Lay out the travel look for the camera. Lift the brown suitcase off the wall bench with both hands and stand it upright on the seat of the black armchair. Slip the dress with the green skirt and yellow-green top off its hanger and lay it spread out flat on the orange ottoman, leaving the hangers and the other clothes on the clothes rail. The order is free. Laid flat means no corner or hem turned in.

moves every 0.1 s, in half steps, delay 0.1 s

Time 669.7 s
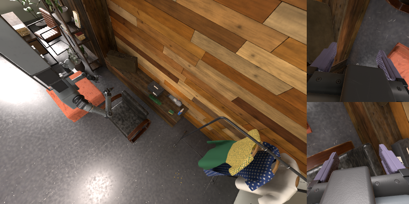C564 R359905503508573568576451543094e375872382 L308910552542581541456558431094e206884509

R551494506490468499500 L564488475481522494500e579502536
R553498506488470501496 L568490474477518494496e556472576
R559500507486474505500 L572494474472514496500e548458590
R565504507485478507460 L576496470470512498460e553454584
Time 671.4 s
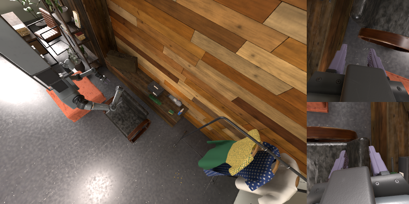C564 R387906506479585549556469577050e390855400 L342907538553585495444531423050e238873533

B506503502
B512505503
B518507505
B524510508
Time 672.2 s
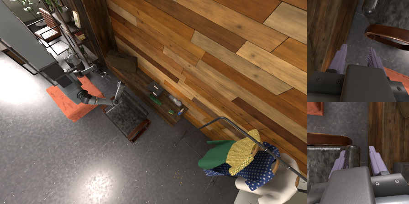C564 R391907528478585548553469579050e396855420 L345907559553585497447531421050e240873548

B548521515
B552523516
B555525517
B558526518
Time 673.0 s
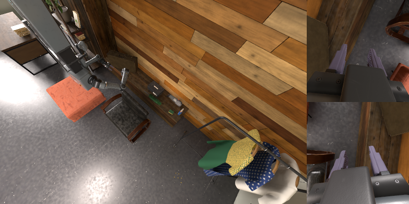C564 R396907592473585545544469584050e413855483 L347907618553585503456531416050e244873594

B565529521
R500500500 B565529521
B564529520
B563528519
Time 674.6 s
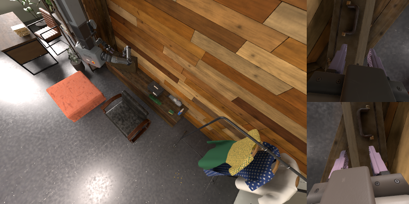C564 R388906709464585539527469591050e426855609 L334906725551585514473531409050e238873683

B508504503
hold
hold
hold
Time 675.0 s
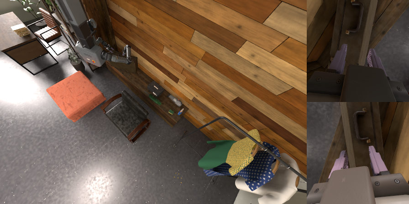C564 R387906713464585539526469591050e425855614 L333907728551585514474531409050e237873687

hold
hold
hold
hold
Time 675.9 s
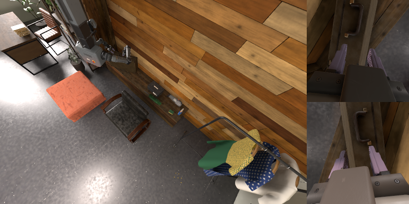C564 R384912716464585539526469591050e422857617 L339912729551585513473530409050e240872688

R469558537500504500495 L561560511502502500496
R471556537502504500493 L559556513502502500493
R473554532 L553554512
R474550528 L545552508
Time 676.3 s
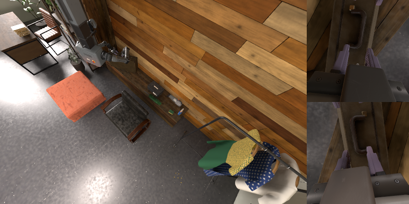C564 R377925724464585539528469591040e414861624 L352924732551585513471531409040e250873688

R479546518500502498500 L532548503500502498500
R485544509500502500496 L522544498500502498496
R490540501 L512540495
R494534497 L505536492
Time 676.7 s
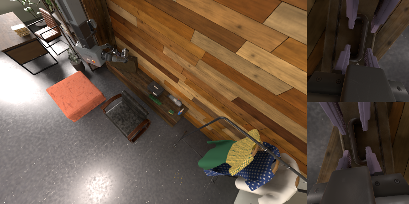C564 R372935729465585540529469591036e407863629 L360935733552585512471531409036e258873687

R498520496 L500522494
hold
hold
R500502500500500500464 L500504500500500500464
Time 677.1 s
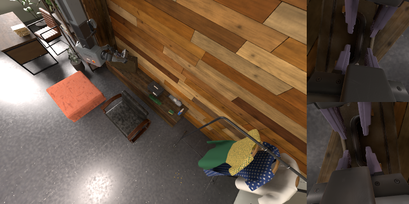C564 R372940728465585540529469591036e406864629 L361940732552585512471531409036e258874686

hold
hold
hold
L500500500
hold
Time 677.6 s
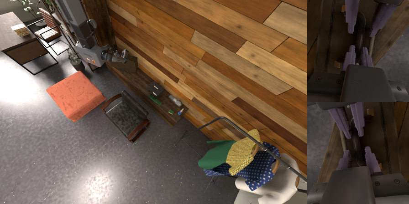C564 R372940728465585540529470591026e406864629 L361940732552585512471531409015e258874686

hold
hold
R498498500 L500496500
R500490502 L500488502
R500480504 L502478506
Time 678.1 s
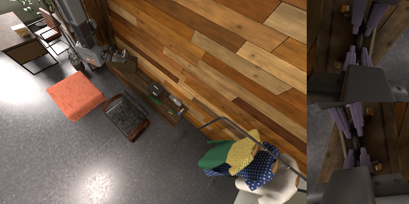C564 R372940728465585540529470591014e406864629 L361940732552585512471531409014e258874686

R501474510 L503472510
R503472512 L505470514504500500500
R503474514502500500500 L505472516
R506476520 L508474519
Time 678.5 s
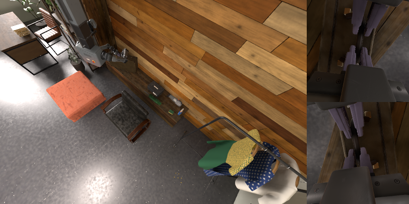C564 R372936729465585539529471591014e407863630 L361936732551585511471529409014e259873688

R506478522 L508476521
R506478520502500500522 L508476519502500498522
R503484514 L505482516
hold
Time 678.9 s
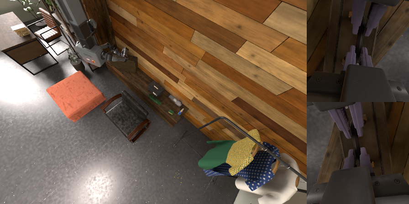C564 R373932732465585538529471591014e406860633 L362932736551585512471530409014e261871689

hold
hold
hold
R502504498
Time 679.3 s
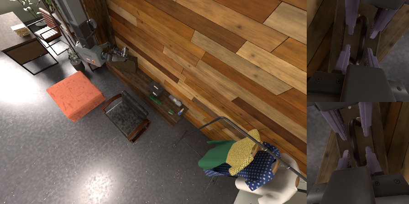C564 R373931733465585540529470591036e406860633 L362931737552585512471531409036e261870690

R500512498 L498512496
R500520496 L498520496
R498522494 L498524496
R498522494 L500524494
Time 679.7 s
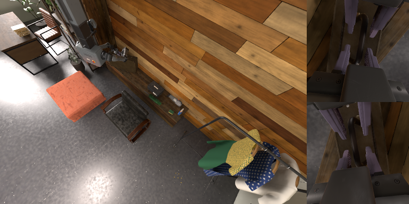C564 R373933733465585540529470591036e406861633 L362933736552585512471531409036e261871689

R500522498 L500524494
R500520498 L498520496
R500512498 L498512498
hold
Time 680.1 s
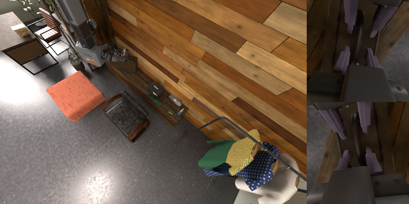C564 R373938732465585540529470591036e405862632 L362938735552585512471531409036e261872688

R500500500
R500500500500500500464 L500500500500500500464
L500500500
hold
hold
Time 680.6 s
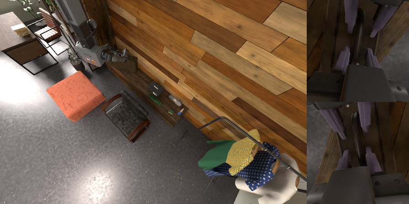C564 R373939732465585540529470591036e404862632 L362939735552585512471531409036e261872688

hold
hold
hold
hold
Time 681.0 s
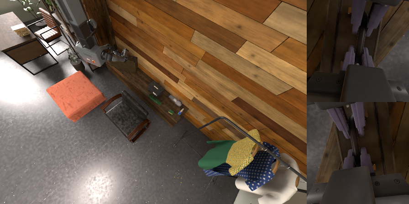C564 R373938732465585540529469591016e405862632 L362939735552585512471531410018e261872688

hold
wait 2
R503490514500502500500 L505488514
R508478525 L508476525
R511464533 L511462533
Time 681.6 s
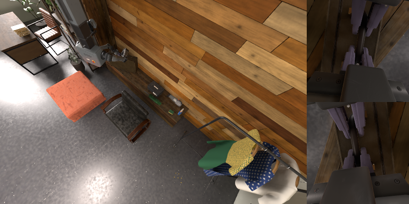C564 R373937733465585539528469591016e404861633 L362937736552585512470531410017e261871689

R511456531 L511454531
R508442523 L508440523502496502500
R506422520 L508418519
R508400521 L510396521
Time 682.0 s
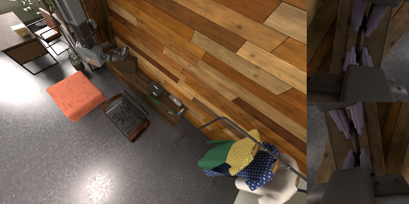C564 R374929736465585538530471591015e404857638 L363929740550586511471529409015e265868692

R509384517 L509382517
R507384509 L507382511
R502390504 L504388506
R497396488504500500500 L497394490
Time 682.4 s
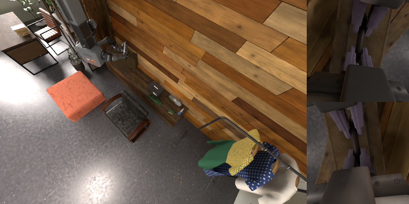C564 R375907738465585539530470591015e409851639 L364908741550586512471529409015e266862696

R490398473e541472483 L492396473e486474521
R487404461e553454480 L489400463e473458534
R487404461e557440481 L491400463e469444543
R487402461e553430484 L491398463502502496500e464424549
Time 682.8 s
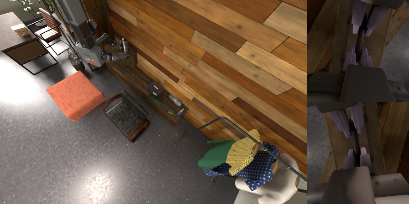C564 R372888730466585540530470590015e417844636 L361888734550586512471530409015e264856701

R485402461e547422484 L491398463e460408551
R483404461e543418484 L489398463e464400545
R483404461e539416483 L489400461e471402537
R485404459e534410479 L491398461e476398530
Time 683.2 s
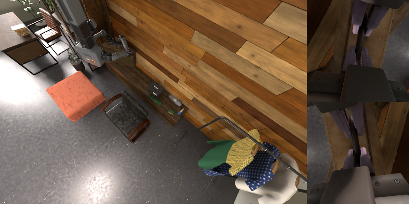C564 R369869721466585540530470590015e427828633 L357870724550586512471530409015e256838712

R485402459e530406479 L491398461e480398522
R485402461e524402476 L491398461502500496500e481392516
R485410463e516410475 L491404465e479398510
R490440479e510444481 L496436480e484434501
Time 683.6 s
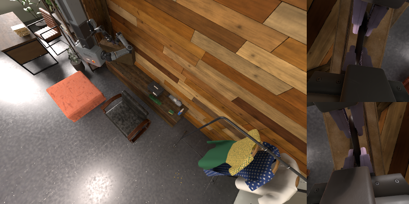C564 R365850711466585540530469590015e433808628 L354851714550586512471530409015e252816717

R496474494e505480492 L504470496e492476499
Re502496498 Le496496498
hold
hold
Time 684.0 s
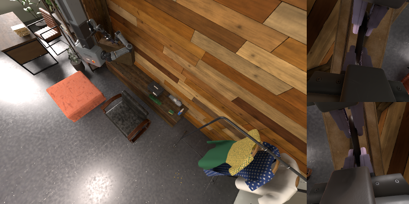C564 R364847709466585540530470590015e434801626 L353847712550586511470529409015e251808717

hold
L506484505 B499499500
B497498499
B493495498
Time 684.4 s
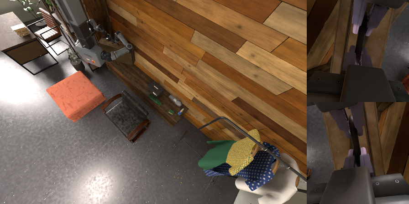C564 R365846709466585540530470590015e434801626 L353847712550586512470530409015e251808717

B489492496
B485489495
B482486494
B478483492
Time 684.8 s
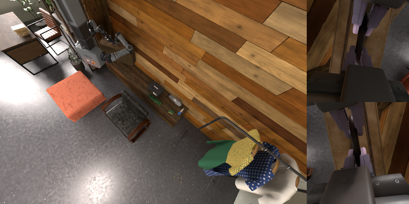C564 R367846701467585540531470590015e435801619 L356847705550586511469530410015e253808712

B474481491
B471479490
B468477489
B464474488
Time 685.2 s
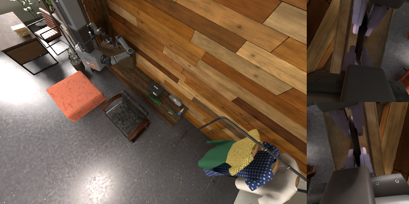C564 R373847685468585541534470589015e439801602 L362847689550586509466529411015e259808700

B461472487
B458470486
B456468485
B454466484
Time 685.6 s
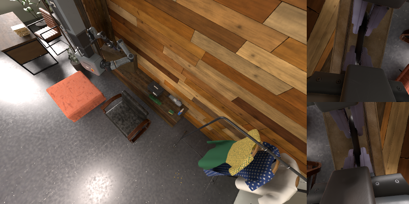C564 R381846660470585543538470588015e443801575 L370847665551586507463530412015e268808680

B451464483
B449463483
B447462483
B445461482
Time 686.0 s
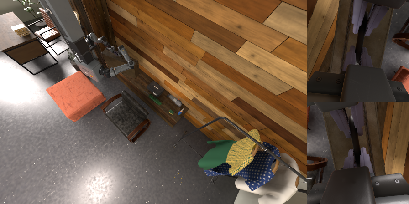C564 R390846629472585544542470585015e447801542 L379847634551586505458529414015e277808656

R498490504 B443460481
B443459480
L506484503 B442458480
B441457480
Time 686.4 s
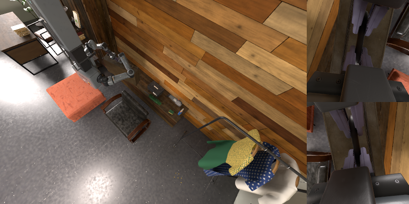C564 R397847593474585546547470583015e449801503 L387847598551586502453529417015e286808627

B440457480
B441458480
B441458480
B441458480
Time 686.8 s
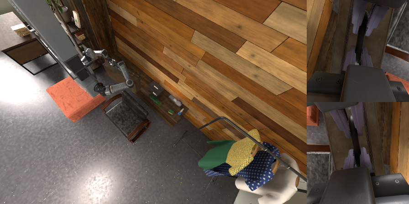C564 R403847555478585547552470580015e449801462 L393847561551586498448529420015e294808596

B442458481
B442458481
B443459481
B445460481
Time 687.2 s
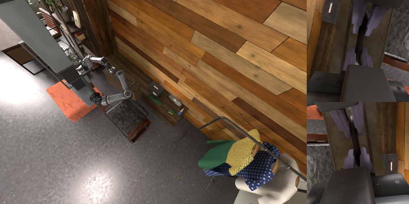C564 R406847517480585548557470576015e446801422 L396847524551586495443529423015e300808564

B447462482
B448463482
B450464483
B453465484
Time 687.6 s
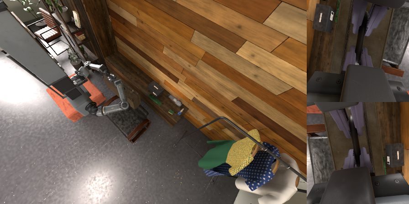C564 R407847483483585549561470573015e442801385 L397847490550586492439529426015e304808536

B455467485
B458470486
B461472487
B464474488
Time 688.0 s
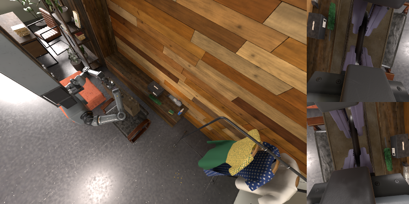C564 R406847454486585550564470570015e436801354 L397847462550586490436529429015e306808511

B467476489
B470478489
B473480491
B477483492
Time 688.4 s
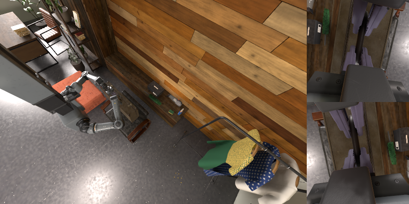C564 R405847433487585551567470568015e431801331 L396847441550586488433529432015e306808493

B481486493
B485489495
B488491496
B492494497
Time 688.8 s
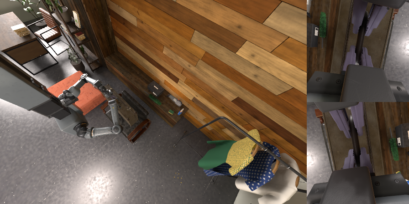C564 R403847421488585551568470567015e428801317 L395847430550586487432529433015e306808482

B496497499
hold
hold
hold
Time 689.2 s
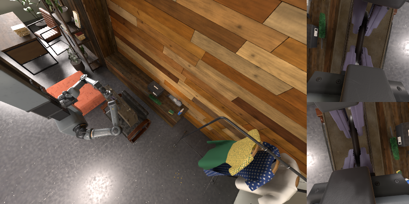C564 R403847419488585551568470567015e427801314 L395847428550586487432529433015e306808479

hold
hold
hold
hold
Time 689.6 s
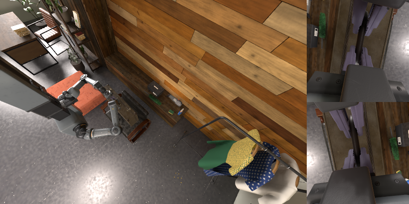C564 R403847419488585551568470567015e427801314 L395847428550586487432529433015e306808479

R500516504 L508510499e489492507
R498544502 L508538499e485494507
R496556500 L506550498500498494500e481496510
R494554502504496502500 L506548498e490500505
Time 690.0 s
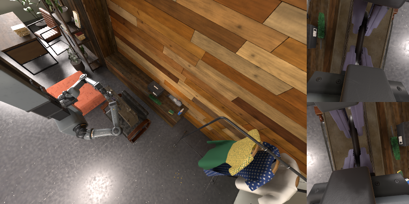C564 R403854419489586551568470566015e427804314 L395855427550586487432529433015e304808480

R496552504 L508544499e494510504
R496554502 L508546497e494522500
R496554502 L510546495e494536502
R496554502 L510546495499498492500e492540501
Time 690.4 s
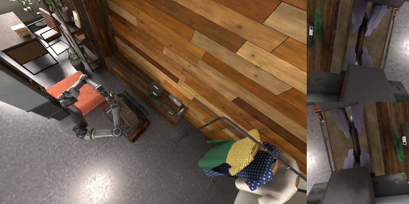C564 R403868419488585551568469567015e427812312 L394869427550586487432530433015e302811481

R494556502504496500500 L512548495e492538501
R494554502 L510546495e496530498
R492554505504496502500 L510546495e494534498
R492556505 L512546497e496532496
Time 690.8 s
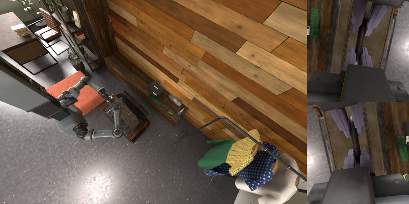C564 R402883418488585551567469567015e427819311 L394883426551585488433530432015e301820481

R495566506 L514556497e494540495
R495576506 L514566497e493544493
R493580507 L514572497499498492500e493544491
R493578507 L514570497e495542488
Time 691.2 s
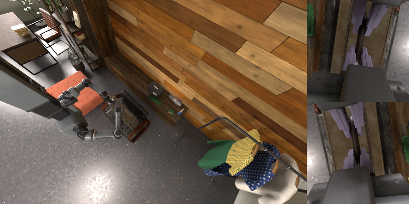C564 R403900418488585551567469568015e425827310 L394900426551585488433530432015e300829479

R493570509 L516562499e499538486
R493562509 L516552499e499532488
R493552509 L516542499e501528488
R493542507 L516534497e505524488
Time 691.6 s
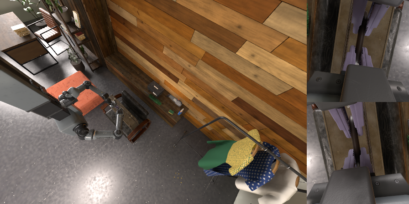C564 R403917418488585551567469568015e423835311 L394918426551585488433531432015e299838477

R493536507 L518526497e505518490
R493530509 L518520499e505516490
R497516516 L522508504e505510492
R502504520 L527496510e509504493
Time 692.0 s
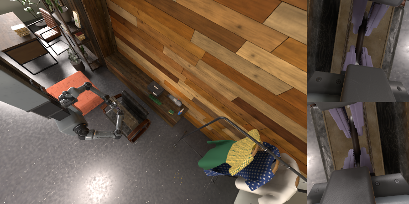C564 R403927418488585551567469568015e421840313 L394927426551585488433531432015e299843475

R508498523 L531490513e512500495
R508506525504498502540 L535496513500498494540e512500495
R502502520504498502540 L529494506500498494540
R491498509502496502540 L518490497500500494540
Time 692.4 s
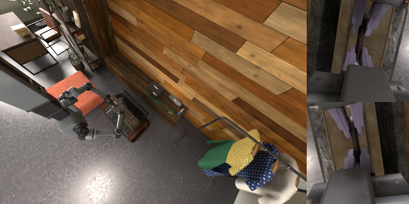C564 R406929422488585552567469567015e420842316 L398929430552585488433531432015e300843474

R484496503502496502540 L511488491500500494540
R496504496500500500540 L496502502500498500540
R498506496500500500533 L498502500500498500527
hold
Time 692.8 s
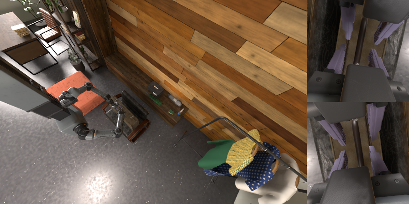C564 R404929422487584552566468568055e420842316 L399928429553584488434532432055e301843474

hold
hold
hold
hold
hold
